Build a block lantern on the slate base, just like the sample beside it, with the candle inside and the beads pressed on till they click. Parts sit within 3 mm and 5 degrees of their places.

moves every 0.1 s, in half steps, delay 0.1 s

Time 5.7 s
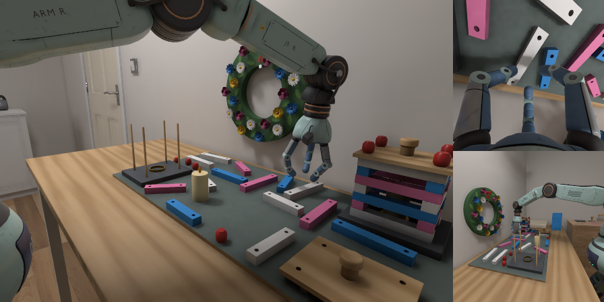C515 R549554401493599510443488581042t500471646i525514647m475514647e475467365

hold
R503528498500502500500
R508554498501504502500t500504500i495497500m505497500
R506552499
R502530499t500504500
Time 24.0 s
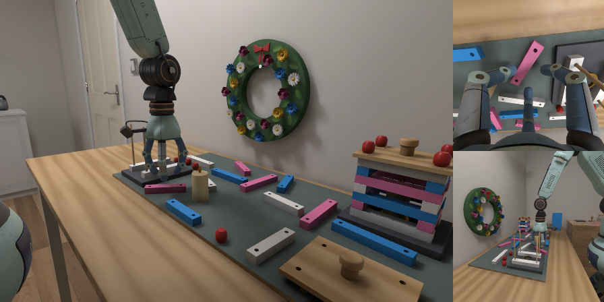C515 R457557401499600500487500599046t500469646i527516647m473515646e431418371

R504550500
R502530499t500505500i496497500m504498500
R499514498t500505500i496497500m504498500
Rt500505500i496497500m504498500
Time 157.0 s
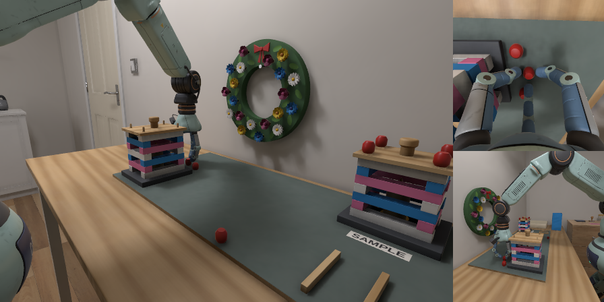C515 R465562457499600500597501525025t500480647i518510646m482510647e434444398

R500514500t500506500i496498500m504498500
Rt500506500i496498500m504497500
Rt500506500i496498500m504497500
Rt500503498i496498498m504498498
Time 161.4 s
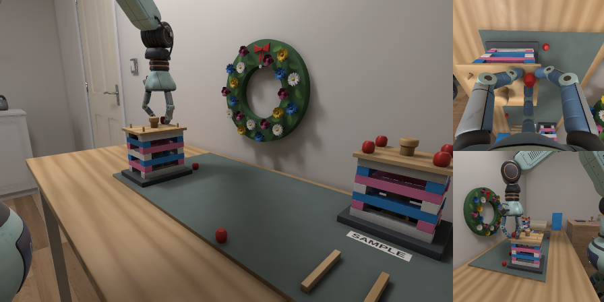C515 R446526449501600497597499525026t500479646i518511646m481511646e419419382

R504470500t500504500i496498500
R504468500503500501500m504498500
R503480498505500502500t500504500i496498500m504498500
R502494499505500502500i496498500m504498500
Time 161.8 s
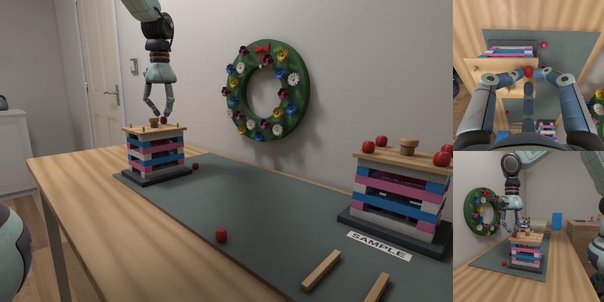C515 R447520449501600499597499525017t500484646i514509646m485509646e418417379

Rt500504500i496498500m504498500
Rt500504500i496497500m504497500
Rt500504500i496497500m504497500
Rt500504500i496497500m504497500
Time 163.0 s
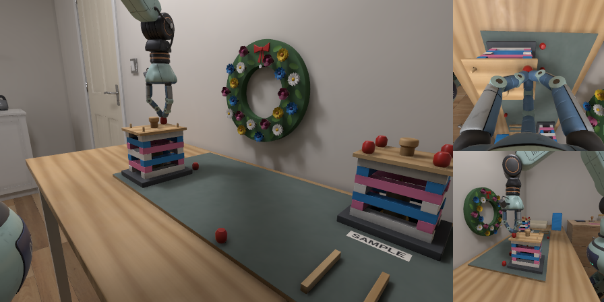C515 R447522449501600501597499525000t500493647i507504647m493504647e418417379

hold
R500530500
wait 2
R500516500
R500504500i490494495
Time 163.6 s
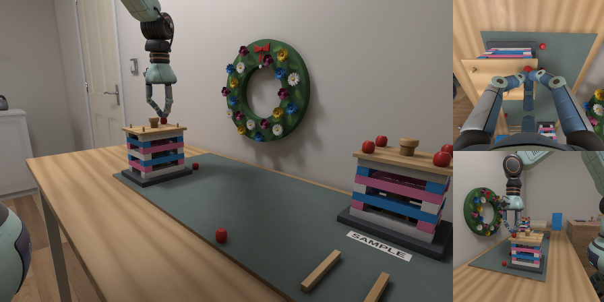C515 R447522449501600501597499525000t500493647i507504647m493504648e418417379

R500496500498500501500t500502498i495497497m505497496
R500494500t500492499i505503498m495503498
Rt500486499i511507499m488507499
Rt500487500i511507500
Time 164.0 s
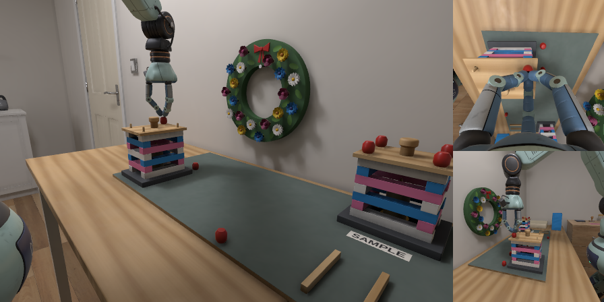C515 R447521449500600500597500525008t500486646i510506646m490506646e418417379

R500506500
R500512500
R500516500i502501500m498501500
R500518500
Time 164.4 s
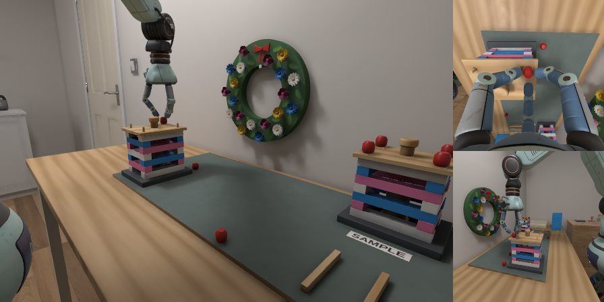C515 R447523449500600500597500525026t500478646i518511647m482510646e418417379

R500518500
R500516500t500505500i496497500m504498500
R500514500
R499510498t500505500m504498500
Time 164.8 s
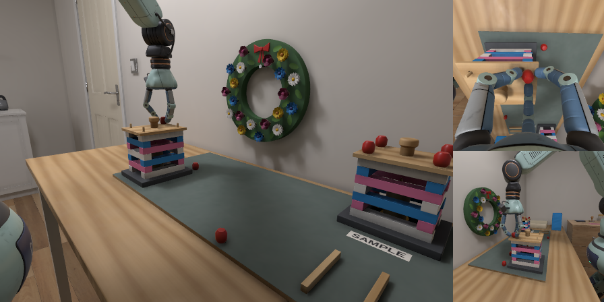C515 R447527449500600500597500525021t500481647i516509647m484509647e419418381

Rt500499500i496498500m504498500
Rt500499500i499500500m504497500
Rt500502499i498499499m501499499
R500500500t500505499i496498498m503498498
R500494500
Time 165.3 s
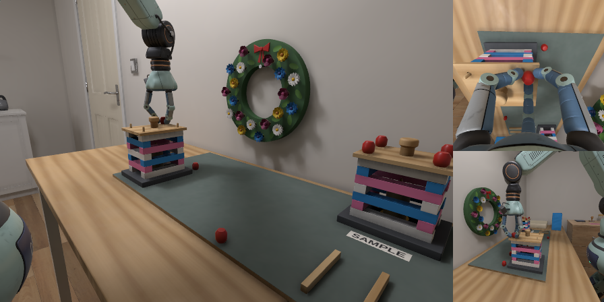C515 R447527449500600500597500525018t500482647i515509647m486508647e419418381

R500490500
R500490500
hold
hold
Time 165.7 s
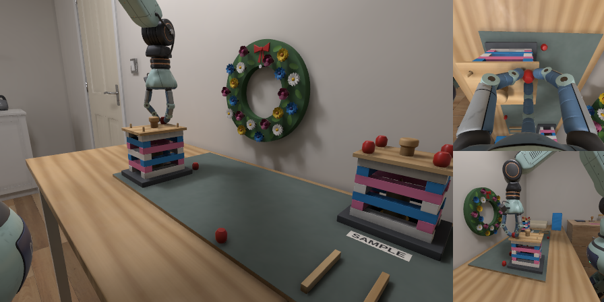C515 R447526449500600500597500525018t500482647i515509647m486508647e419418380

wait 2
R501474502499504498500t500502499i498499499m502499499
R506452510496508497500t500501500i499500500m501500500
R520466537494518497500t500497500i503502500m497502500
R534500561492528493500t500492500i508504500m492505500
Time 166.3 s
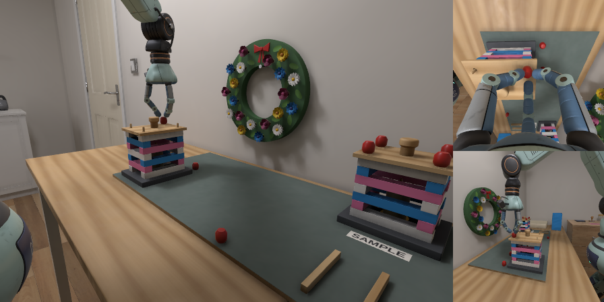C515 R448519451502600498598499521016t500484647i514508646m487507646e419419382

R531544560489532492500i507503500m493504500
R519578538489532492500
R509596516489532492500
R501600506489532492500
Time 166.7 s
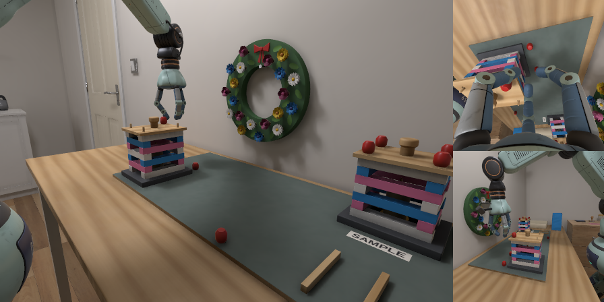C515 R454530461505599489600494497031t500476647i521512647m480512646e423433396

R499600503488532495500
R498592501489528497500
R500572500494518497500
R500548500
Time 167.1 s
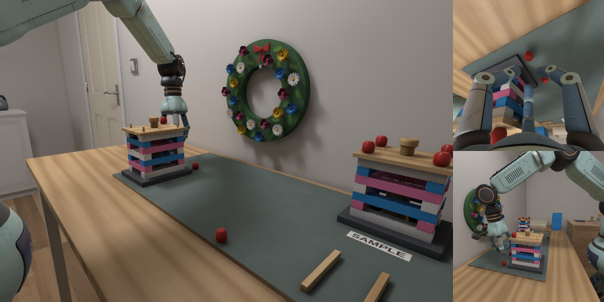C515 R454551461505598479597490476032t500476647i521512647m480512646e425447405

R500524500500502500500
hold
hold
hold
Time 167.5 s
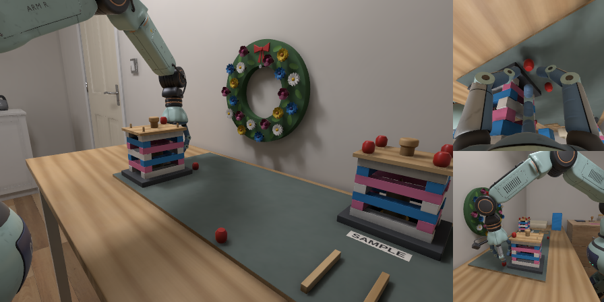C515 R454555461505597478596489474032t500476647i521512647m480512646e425448406

hold
R500522500
R501544502501500497500t500505500i496498500m504498500
R501542502
R500528500t500505500i495498500
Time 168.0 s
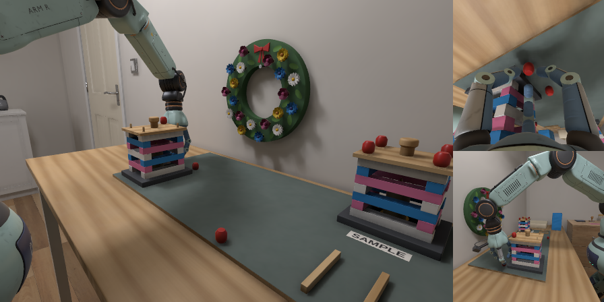C515 R454561461506597478596488474028t500478647i520511647m481511646e426452407

R500514500t500505500i495498500m504498500
Rt500505500i495497500m504498500
Rt500505500i496497500m504498500
Rt500502499i497498498m502498499
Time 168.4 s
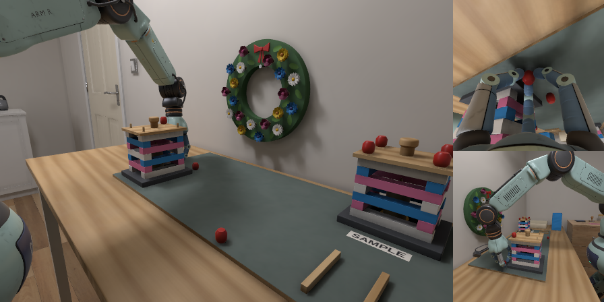C515 R454564461506597479596488474019t500484647i515509648m484509647e426453408

Rt500506497i492495495m508495496
Rt500510494i487492492m513492492
R500496500t500511494m513493492
R500474500m513493493
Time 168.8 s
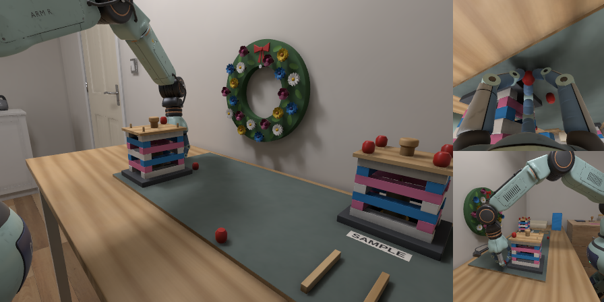C515 R454564461506597479596488474016t500485646i514508646m486508646e426453408

R500448500
R499424498i487493493m512493494
R499408498
R501400497
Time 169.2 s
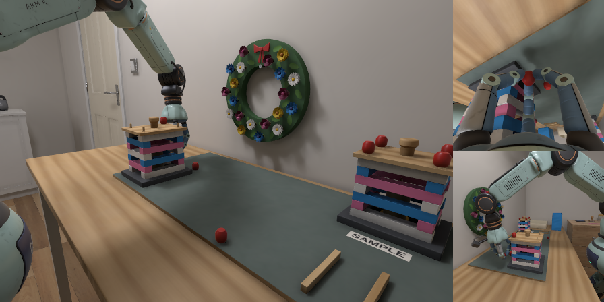C515 R454548461506598479596488474016t500485646i514509646m486508646e424444404

R502400495
R505404484
R508408468
R514422447
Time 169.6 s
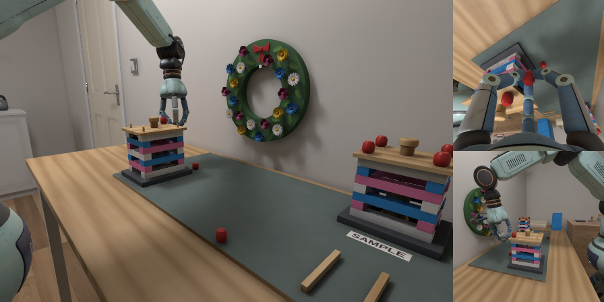C515 R455527457506598479596488474016t500485646i514509646m485508646e422433396

R517438428
R521460419
R521478419499500498500
R516490434
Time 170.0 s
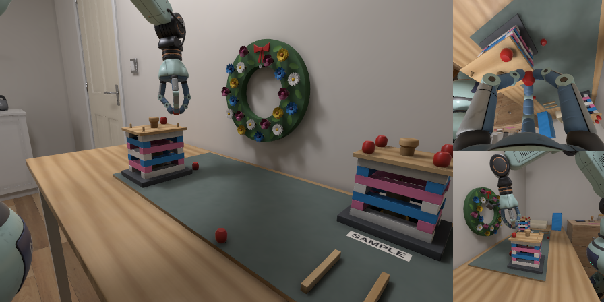C515 R459518441507598479596488474016t500485646i514509646m485508646e422421382

R510496456
R506498478
hold
hold
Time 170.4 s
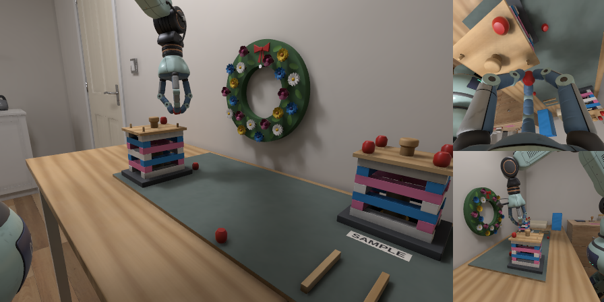C515 R460517435507598479596488474016t500485646i514509646m485508646e421418378

hold
hold
R500520500501500506500
R502538499501500511500
R503536501
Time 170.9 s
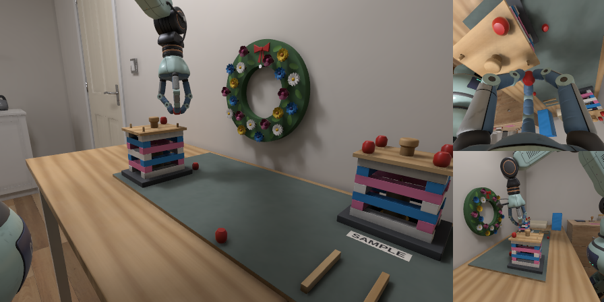C515 R460520435504598479596490474016t500485646i514509646m485508646e423419380

R501522502i488492493
R500516500
R500514500
R500508500
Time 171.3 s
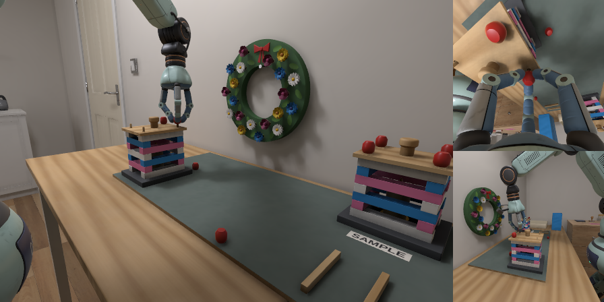C515 R460525435502598479596492474016t500485646i514508646m485508646e424421381

hold
hold
R500502500t500507497i491494495m510495495
R500504500t500502499i497498499m503498499
Rt500499500i501501500m499500500
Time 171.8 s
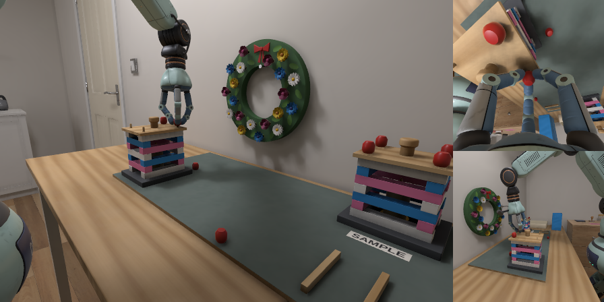C515 R460526435502598479596492474016t500484646i514508646m485508646e424421382

Rt500497500i503502500m497502500
Rt500497500m497502500
Ri502501500
Rt500498500i502501500
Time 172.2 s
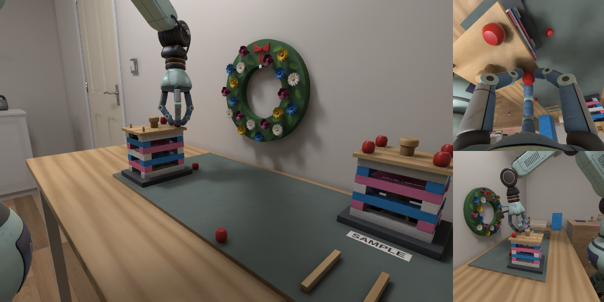C515 R460526435502598479596492474023t500481646i517510646m482510646e424421382

Rt500498500
R500490500t500498500
R502478499501500502500t500505500i497498500m504498500
R503470496511500503500t500505500
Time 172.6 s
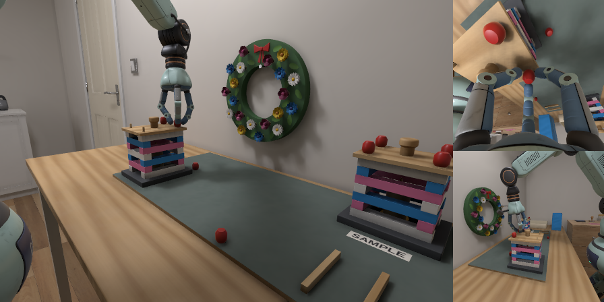C515 R460524435502598480596493474025t500480646i518510646m482510646e424420381

R502472495523500503500
R502482495527500503500t500505500i496498500m504498500
R502494495526500502500i497498500m504498500
R501500497517500502500t500505500i496498500m504498500
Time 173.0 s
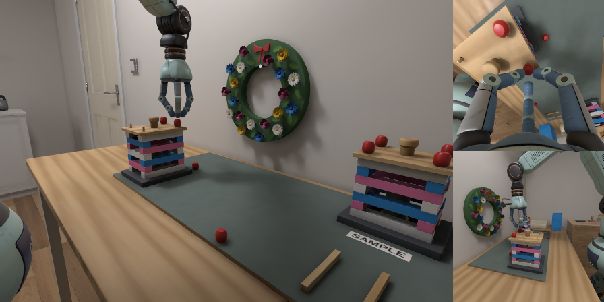C515 R461520434500600498596499473013t500487646i513508646m487508646e422414372

R500500500t500505500i496498500m504497500
Rt500505500i496498500m504497500
Rt500505500i496497500m504497500
Rt500505500i496497500m504498500
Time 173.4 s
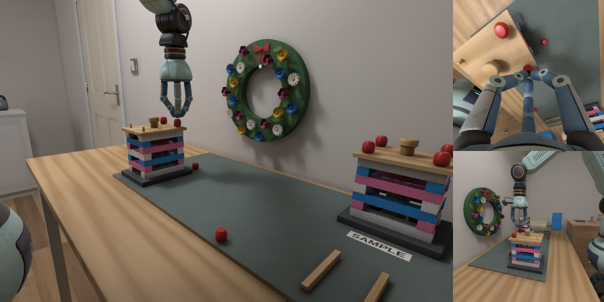C515 R461520434499600500596501473003t500492647i509506646m491505647e422413371

Ri496497500m505498500
R500502500i495497500m505497500
R500504500t500504498i496497498m505497497
R500510500t500506497i494496496m506496496
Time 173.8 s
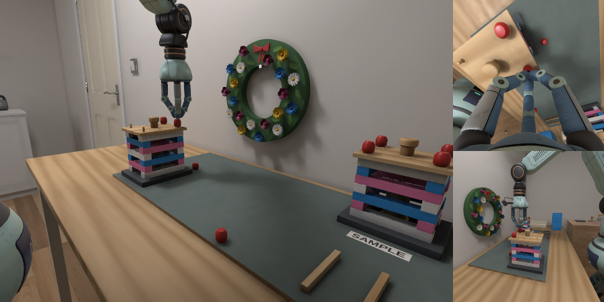C515 R461521434499600500596501473000t500493648i507504648m493504648e422413371

R500516500i494497496
R500518500t500506498i494496497m506496497
R500526500t500508497i491494495m509494495
R500528500
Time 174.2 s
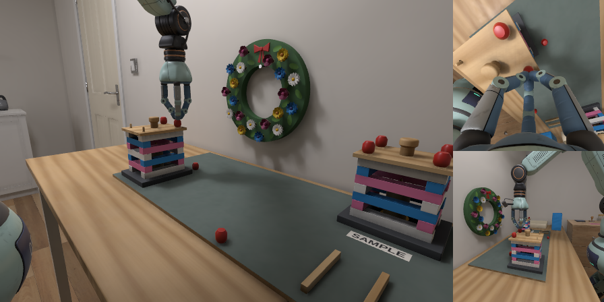C515 R460522434500600501596501473000t500495647i507505647m493505647e422414372

hold
R502528499
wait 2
R502514499
R502502499i492494495
R502496499t500502498i496497497m504496497
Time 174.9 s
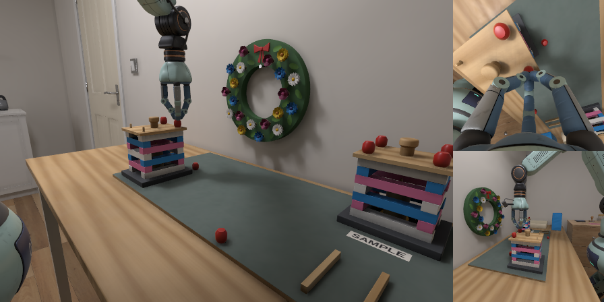C515 R460522434499600501596501473000t500495647i507505647m493505648e422414371

R500494500t500492499i505502499m495502499
R500494500t500485499i511506499m489506499
R500498500t500486500i511506500m489506500
R500506500t500491500
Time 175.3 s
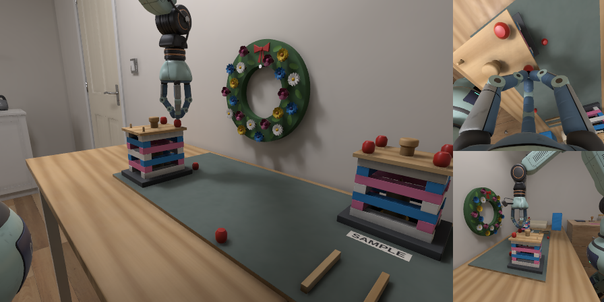C515 R461521434499600500596501473014t500484647i513508646m488507646e422413371

R500514500
R500516500m498501500
R500518500
R500518500
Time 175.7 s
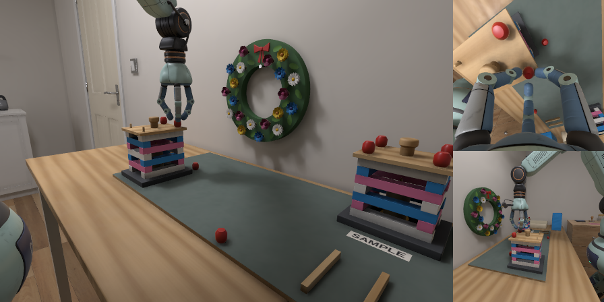C515 R461523434499600500596501473026t500479647i518511647m482511647e423414372

R500516500t500505500i496497500m505497500
R500512500m505497500
R500510500t500505500i496497500m505497500
Rt500500499i495497500m505497500
